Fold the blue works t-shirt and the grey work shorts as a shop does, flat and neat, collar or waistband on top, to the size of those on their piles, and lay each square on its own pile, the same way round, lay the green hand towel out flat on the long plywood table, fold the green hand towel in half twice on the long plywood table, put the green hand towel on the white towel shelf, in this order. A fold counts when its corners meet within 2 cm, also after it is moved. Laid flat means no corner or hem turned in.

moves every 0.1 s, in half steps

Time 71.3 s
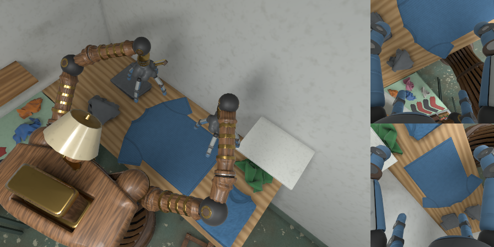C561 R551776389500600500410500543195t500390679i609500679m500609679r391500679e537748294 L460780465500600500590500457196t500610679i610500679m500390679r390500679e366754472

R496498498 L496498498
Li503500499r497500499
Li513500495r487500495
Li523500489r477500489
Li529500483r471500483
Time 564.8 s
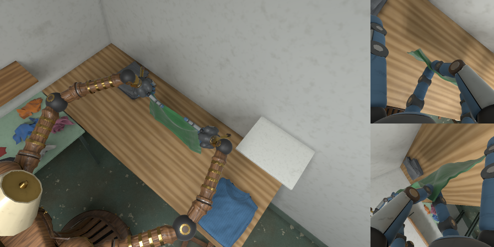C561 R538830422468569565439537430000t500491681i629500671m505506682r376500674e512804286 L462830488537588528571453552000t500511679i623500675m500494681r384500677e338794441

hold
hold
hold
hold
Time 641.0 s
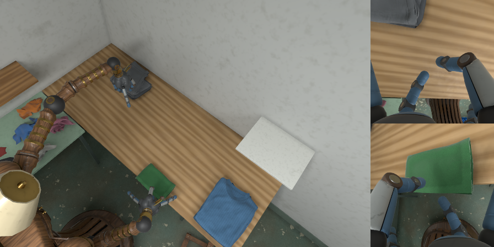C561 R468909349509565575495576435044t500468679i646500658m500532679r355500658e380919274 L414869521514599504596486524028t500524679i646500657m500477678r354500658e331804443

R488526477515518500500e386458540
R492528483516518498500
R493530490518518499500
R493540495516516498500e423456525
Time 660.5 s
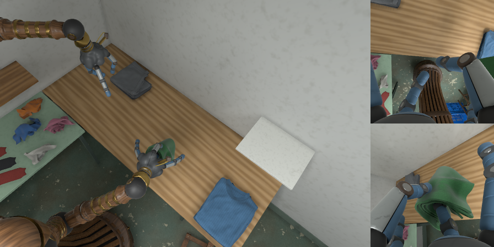C561 R482784372527552581484585451006t500486679i616500677m497511684r385500677e378801287 L414749458525597507594474523028t500524679i646500657m500477678r354500658e292687443

hold
hold
B503499499
B508497498
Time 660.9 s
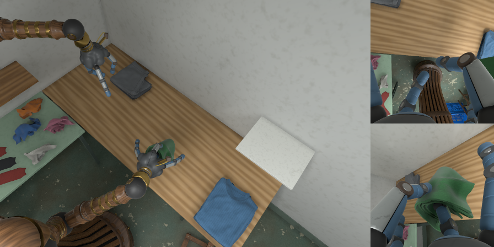C561 R482784372527552581484586451006t500486679i616500677m496511684r385500677e379801287 L414749459525596507594474523028t500524679i646500657m500477678r354500658e293687443

B514494496
B519492494
R507502499 B525490492
B530488491
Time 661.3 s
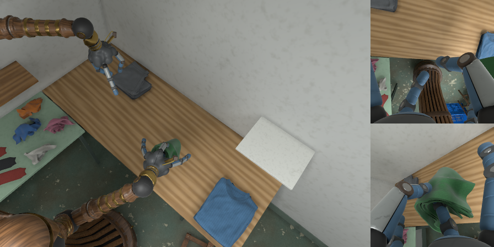C561 R492784374528552581483585451006t500486679i616500677m496511684r385500677e387801290 L425749461526596506594474522028t500524679i646500657m500477678r354500658e305687448

B533486489
B536485488
B540484488
L498496495 B543483487
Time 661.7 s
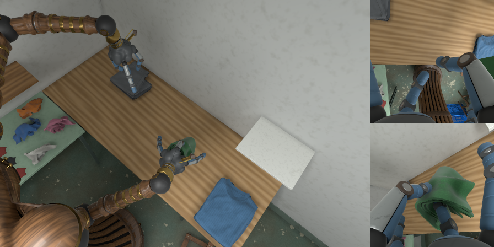C561 R511784377531552580481585452006t500486679i616500677m497511684r385500677e403801297 L447749466526596505595474518028t500524679i646500657m500477678r354500658e326687457

B544482486
B545481486
B545481486
B545482485
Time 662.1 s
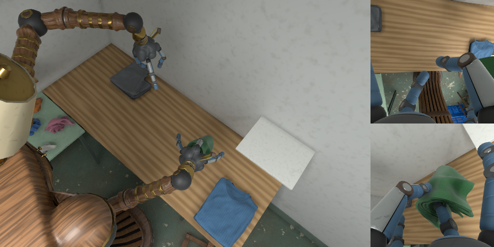C561 R534784380534552578479585452006t500486679i616500677m497511684r385500677e423801304 L475749472526597504595474514028t500524679i646500657m500477678r354500658e353687468

B544482486
B542482487
B539484488
B536485488
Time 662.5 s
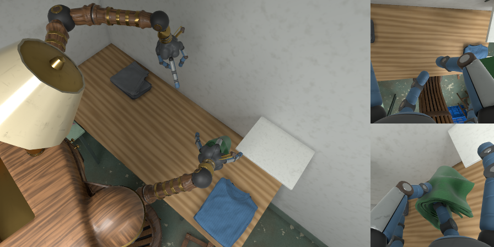C561 R557784381537552577477585453006t500486679i616500677m497511684r385500677e442801310 L501749476526597503596474510028t500524679i646500657m500477678r354500658e378687477

B533487489
B529488491
B524490492
B519492494
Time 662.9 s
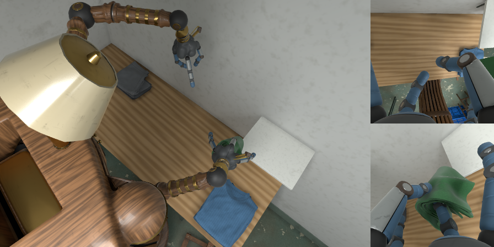C561 R572784381540552576476585454006t500486679i616500677m497511684r385500677e455801314 L520749477526597502596474507028t500524679i646500657m500477678r354500658e397687482

B513495496
B508497498
hold
hold
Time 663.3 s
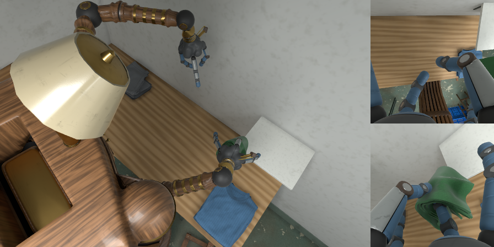C561 R577784381540552575475585454006t500486679i616500677m497511684r385500677e459801315 L525749478526597502596474507028t500524679i646500657m500477678r354500658e402687484

hold
hold
hold
hold
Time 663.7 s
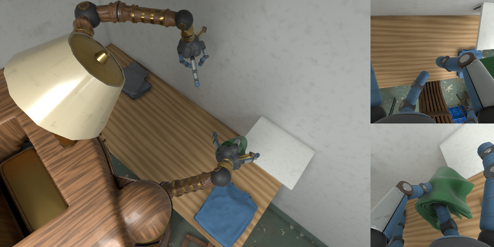C561 R576784381540552575475585454006t500486679i616500677m497511684r385500677e459801315 L524749478526596502596474506028t500524679i646500657m500477678r354500658e402687484

hold
hold
hold
hold
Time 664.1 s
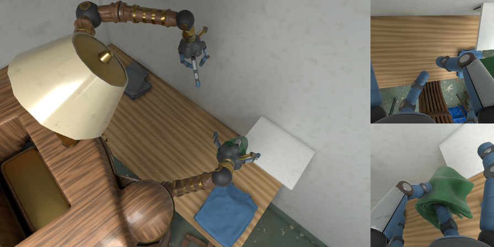C561 R577784381540552575475585454006t500486679i616500677m497511684r385500677e459801315 L525749478526597502596474506028t500524679i646500657m500477678r354500658e402687484

hold
L500498496
hold
hold
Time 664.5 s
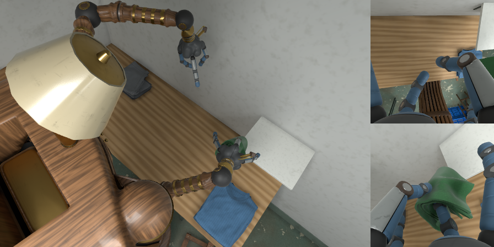C561 R576784381540552575475585454006t500486679i616500677m497511684r385500677e459801315 L525749478526596502596474507028t500524679i646500657m500477678r354500658e402687484

hold
hold
hold
hold
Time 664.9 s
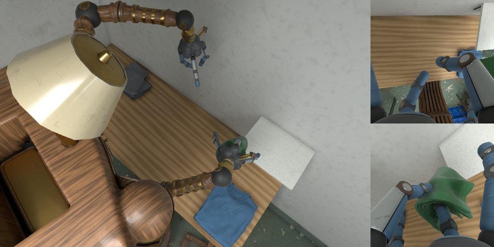C561 R577784381540552575475585454006t500486679i616500677m497511684r385500677e459801315 L525749478526597502596474507028t500524679i646500657m500477678r354500658e402687484

hold
hold
hold
hold
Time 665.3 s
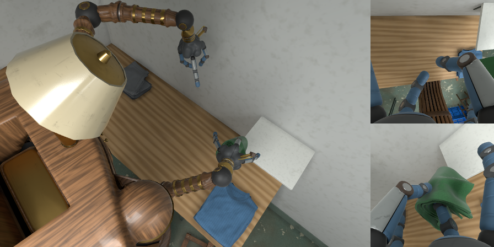C561 R577784381540552575475585454006t500486679i616500677m497511684r385500677e459801315 L525749478526597502596474507028t500524679i646500657m500477678r354500658e402687484

hold
hold
hold
hold
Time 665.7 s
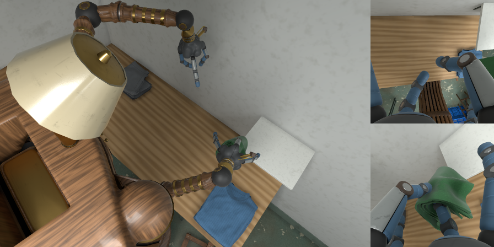C561 R576784381540552575475585454006t500486679i616500677m497511684r385500677e459801315 L525749478526597502596474507028t500524679i646500657m500477678r354500658e402687484

hold
hold
hold
hold
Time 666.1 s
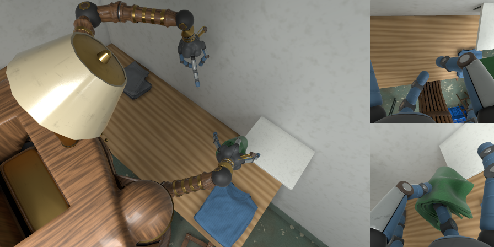C561 R577784381540552575475585454006t500486679i616500677m497511684r385500677e459801315 L525749478526597502596474507028t500524679i646500657m500477678r354500658e402687484

hold
hold
hold
hold
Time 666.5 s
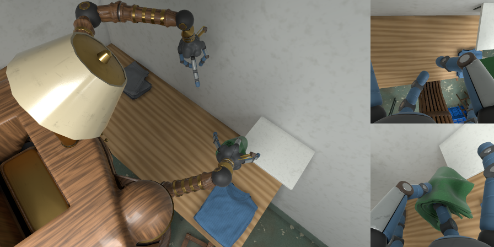C561 R577784381540552575475585454006t500486679i616500677m497511684r385500677e459801315 L525749478526597502596474507028t500524679i646500657m500477678r354500658e402687484

hold
hold
hold
hold
R502498496e515508485
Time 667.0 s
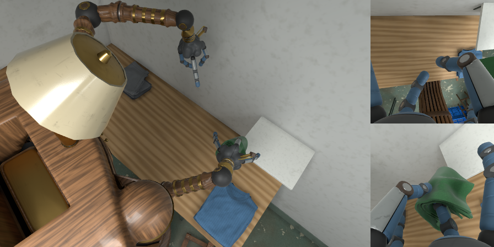C561 R577784381540552575475585454006t500486679i616500677m497511684r385500677e459801315 L525749478526597502596474507028t500524679i646500657m500477678r354500658e402687484

R508500497499498497500e530516467
R518500499498494495500e549522447
R530498502499492493500
R542498503499490488500e572518451
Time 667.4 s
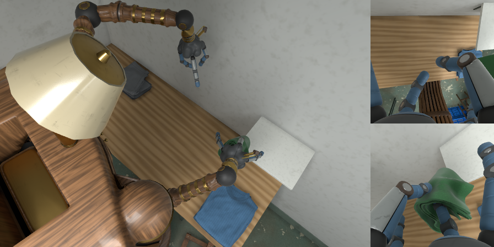C561 R582784383539552576481585452006t500486679i616500677m496511684r385500677e469805305 L525749478526596502596474507028t500524679i646500657m500477678r354500658e402687484

R543502506497488488500e578516447
R530504502498490490500e555508463
R513502499e519500495
R504498500502498496500e504498515
